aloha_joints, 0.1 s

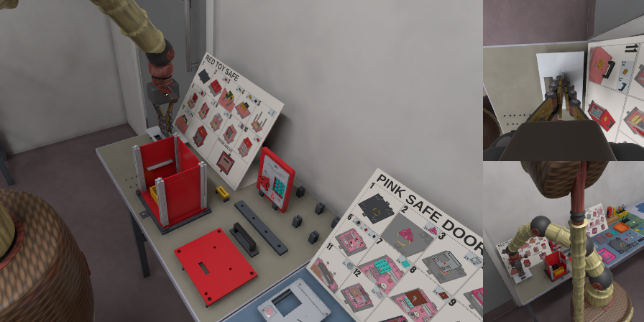R joints -31 29 36 73 0 41 -59, 581 335 854, 0 0 -100, 100 0 0, 3. Torso joints 233. Base. Camera 207 -564 1514, 48 60 -63, 81 -58 7
[-0.543, 0.507, 0.628, 1.273, 0.006, 0.724, -1.030, 0.02, 0.233, 0.000, 0.000, 0.000]

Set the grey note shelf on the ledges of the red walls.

[-0.524, 0.403, 0.622, 1.342, 0.016, 0.763, -1.057, 0.00, 0.233, 0.000, 0.000, 0.000]
